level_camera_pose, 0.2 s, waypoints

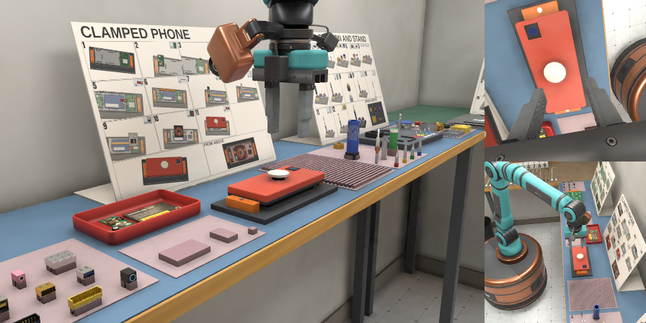R 73 124 722, 0 100 1, 76 1 -65, 48. Camera 248, 0 24 97, 100 1 0
R518531431500600501576501435048

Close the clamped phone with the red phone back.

R520527429500600500576500435048
